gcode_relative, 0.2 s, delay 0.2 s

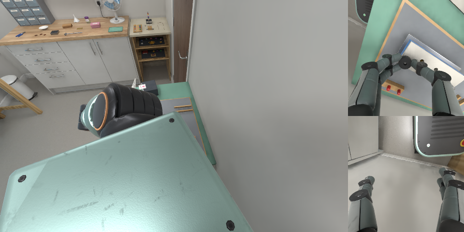R 184 -265 628, 3 -4 -100, 2 100 -4, 126, tips 0 -75 146, 12 74 147, -12 74 147. L 227 361 936, 1 0 -100, -20 98 0, 17, tips 0 17 145, 12 -17 146, -12 -16 146. Base. Head 65 54. Camera 83 68 1682, 25 53 -81, 90 -43 0

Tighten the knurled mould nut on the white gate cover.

T2 G91 G1 X0.4 Y0.4 Z0.0 A-0.1 B-0.2 C-10.1 S2.2
